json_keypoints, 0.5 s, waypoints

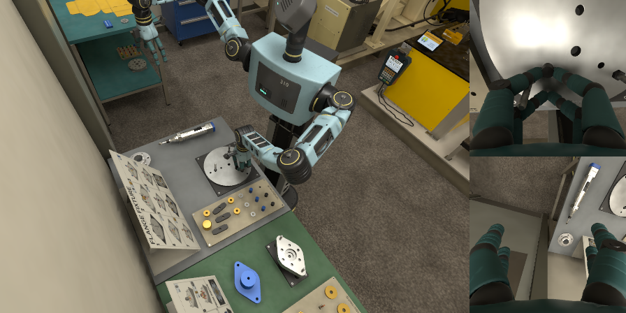R 328 -494 396, 0 0 -100, 0 100 0, 112, tips 19 -66 131, 19 66 131, -19 66 131, -19 -66 131. L 266 -11 23, 0 0 -100, -34 -94 0, 10, tips 19 13 130, 19 -13 130, -19 -6 128, -19 6 128. Base. Camera 845 428 1079, -45 -38 -81, -69 72 5
{"right": {"points": [328.7, -493.8, 516.3, 328.4, -559.5, 396.2, 328.4, -427.8, 396.4], "thumb": [18.6, -65.8, 131.2], "index": [18.6, 65.7, 131.2], "middle": [-18.6, 65.7, 131.2], "ring": [-18.6, -65.7, 131.2]}, "left": {"points": [266.0, -10.7, 142.7, 261.1, -24.9, 22.7, 271.4, 3.4, 22.7], "thumb": [18.6, 13.1, 130.5], "index": [18.6, -13.2, 130.5], "middle": [-18.6, -5.8, 128.0], "ring": [-18.6, 6.2, 128.0]}, "base": [0.0, 0.0, 0.000]}

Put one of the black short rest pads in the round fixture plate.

{"right": {"points": [328.8, -493.6, 516.3, 328.6, -559.3, 396.3, 328.6, -427.6, 396.3]}, "left": {"points": [266.0, -10.4, 141.9, 257.8, -33.6, 21.8, 274.6, 12.8, 21.9], "thumb": [18.6, 23.8, 130.6], "index": [18.6, -23.0, 130.5], "middle": [-18.6, -19.3, 129.7], "ring": [-18.6, 19.3, 129.7]}}
